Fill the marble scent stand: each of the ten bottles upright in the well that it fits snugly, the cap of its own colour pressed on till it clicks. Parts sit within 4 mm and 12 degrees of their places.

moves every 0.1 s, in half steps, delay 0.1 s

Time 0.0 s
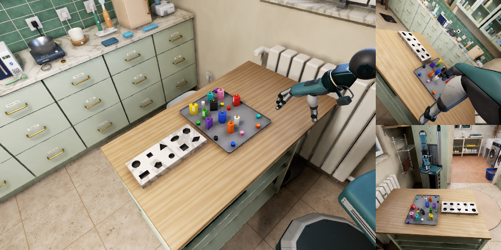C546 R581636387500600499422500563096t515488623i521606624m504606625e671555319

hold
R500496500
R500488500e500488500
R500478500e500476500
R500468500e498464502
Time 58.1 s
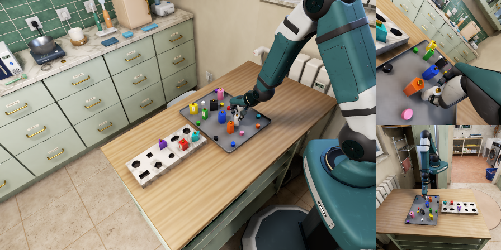C546 R543681436503600502446500584010t516528624i516564625m506544570e577547375

R458412475500496498500
R442404462500490498500m500500497
R417420445502482498500
R395444430502478498500
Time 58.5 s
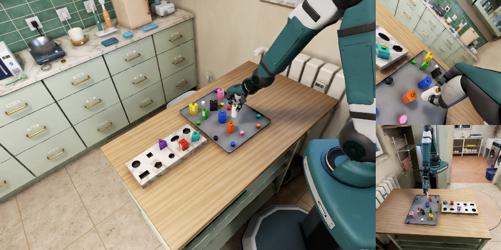C546 R534662430503600503438500578010t516528624i516564625m506544567e582538360

R373472418500474498500
R361492409500470498500
R354506404500468498500
R353510400500470498500
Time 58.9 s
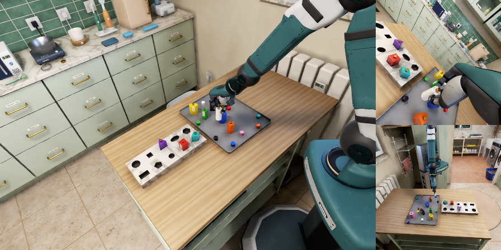C546 R515659419503600503424500565010t516528624i516564625m506544566e576538355

R355514398500472498500
R358518394502472500500
R360522393502474500500
R366528392502476500500
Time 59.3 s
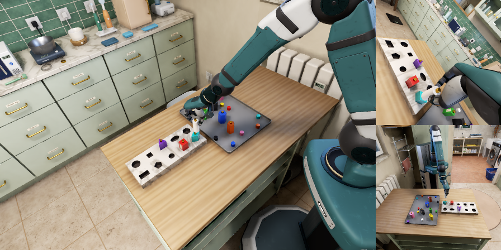C546 R490662405503600503412501547010t516528624i516564625m506544566e564542354

R380536397502480500500
R394544406504484501500
R416548420504490501500
R438550433502494500500
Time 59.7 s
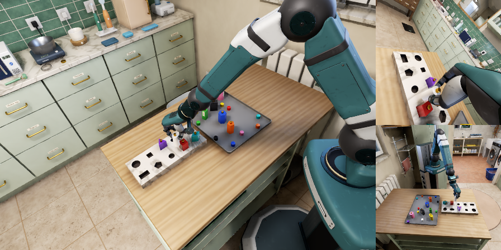C546 R472669394502600504406500535010t516528624i516564625m506544566e552550354

R458546445
R472536454
R481520460
R483508462504502499500
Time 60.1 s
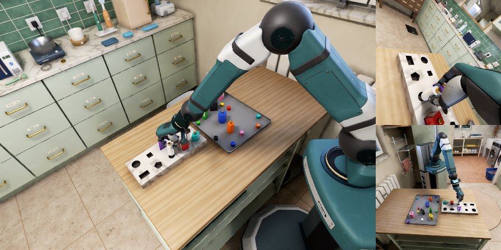C546 R468677392502600503406500533010t516528624i516564625m506544566e546555355

hold
hold
R487508463504502501500
R487514463506500501500
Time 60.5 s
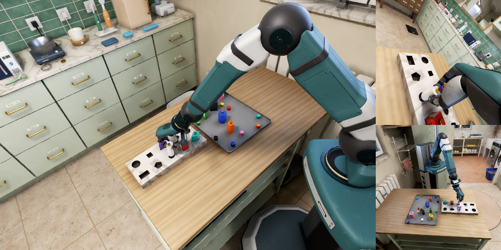C546 R468677392501600504406500533010t516528624i516564625m506544566e546555355

R485516462
R485516464
R487518465
R487520465
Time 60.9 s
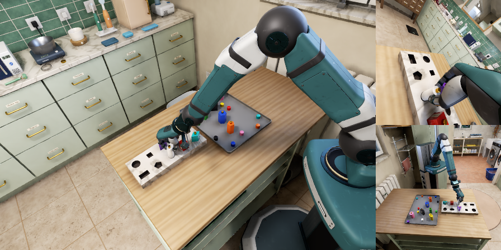C546 R468681391500600505405499532010t516528624i516564625m506544566e544557356

R487522465
R485522464
R485520464
R487516465
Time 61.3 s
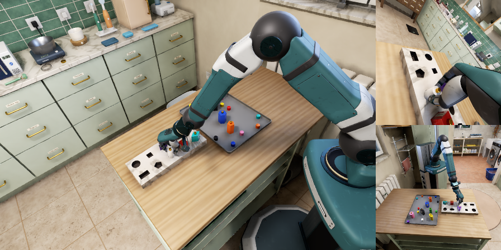C546 R468685391500600505405499532010t516528624i516564625m506544566e542559357

R486510467
hold
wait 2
R487504465t501504499i500497499
R487502465t500499500i500499500
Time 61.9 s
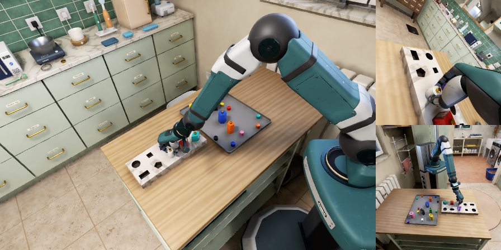C546 R468685392500600505405499532010t516529624i516564625m506544566e542560357

Rt500498500i500502500
R487498465t500496500i500504500
R487490465t500490500i500511500m500500502
R488478467t500488500i500513500m500499503
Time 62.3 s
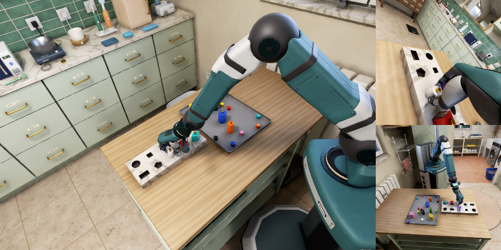C546 R468684391500600505405499532021t516522624i515572626m506544567e542559357

R503466474502506498500t500492500i500509500m500500506
R522458484502510498500m500500505
R549466499502514498500m500500504
R573478514503520496500m500500502
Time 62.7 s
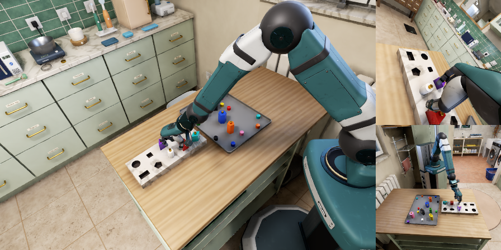C546 R476677395500600505407499537030t515516624i515578625m506543573e549552356

R587492525503524496500
R593498533502528498500
R599502536500530498500
R599504538501532496500
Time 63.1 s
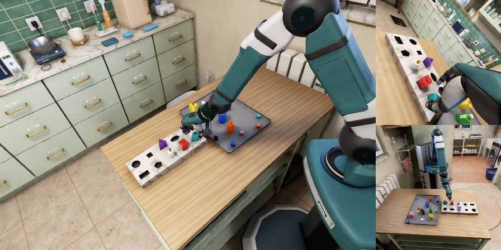C546 R498675407501600503415499553030t515516624i515578625m506543574e560546360

R596506539501532496500
R592506541503530496500
R581506536503528496500
R570506530503526496500
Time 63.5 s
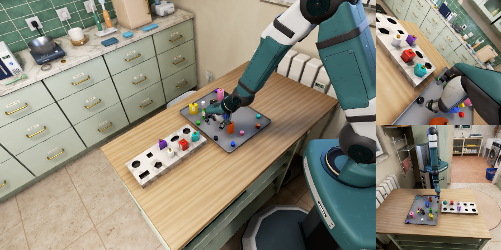C546 R521676419502600502428500569030t516516624i515578625m506543574e569544365

R553508523502522498500
R538510516503518496500
R521512508501512496500
R506510499501508496500
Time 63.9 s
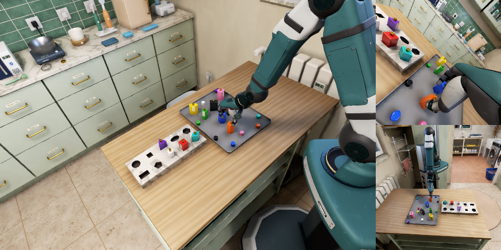C546 R533678425503600502436500577030t516516624i515578625m506543574e574544368

R494508491
hold
R481502484502502498500
hold
hold
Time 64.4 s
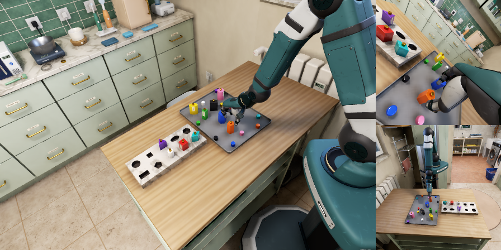C546 R535678426503600502438500578030t516516624i515578625m506543574e574544369

R479514484t500505500i500495500
R478526486503500496500
R478534486503498496500t500505500i500495500
R479534484t500504500i500495500
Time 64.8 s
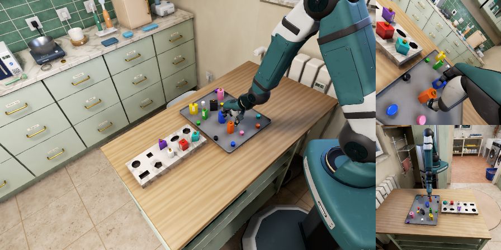C546 R535683427504600503437500577023t516520624i515573625m506543574e572547372

R479526482t500504500i500495500
R479516484t500504500i500495500
R479508484t500504500i500495500
Rt499504500i499495500
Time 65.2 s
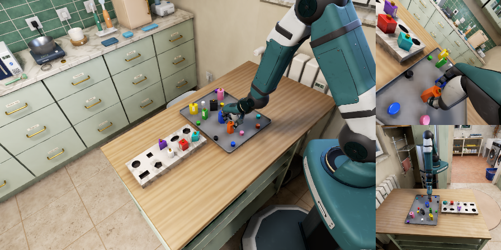C546 R535686427504600503436500577015t516525625i516567626m506543574e570549375

Rt500505500i500495500
R479502482500504500500t499500500i500499500
R481504484497510504500t500504499i501495499m500500499
R481506484495516507500m500500497
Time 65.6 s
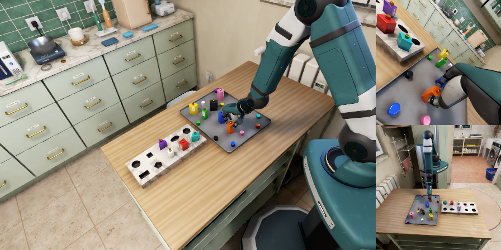C546 R535686427502600502439500579014t515526625i515566626m506543574e570550375

R483506484494522509500t501506499i501493499
R483506484494524511500t501506499m500500497
R483504484493526513500m500500497
R483504484493528515500t501507499i500494498m500500497
